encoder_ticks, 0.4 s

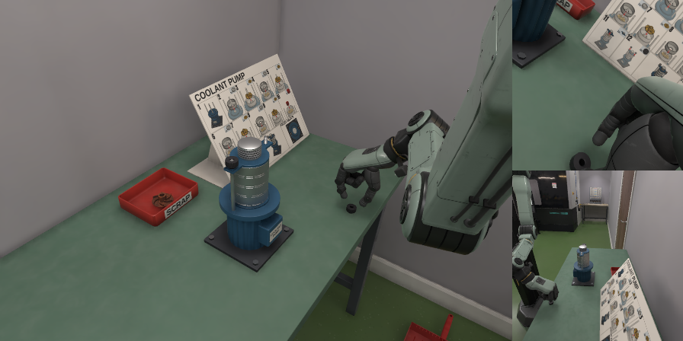R joints 70 16 72 36 -79 -78, 369 -433 52, 0 0 -100, 100 7 0, 18, tips 20 30 149, 20 82 150, 8 53 89, -14 49 80. Torso joints 755. Camera 85 327 678, 51 -63 -58, -77 -63 1
2844,2234,2865,2459,1149,1161,18,20,30,149,20,82,150,8,53,89,-14,49,80,755

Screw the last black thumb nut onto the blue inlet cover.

2845,2244,2791,2468,1201,1120,19,20,30,149,20,82,150,8,52,89,-14,49,80,755
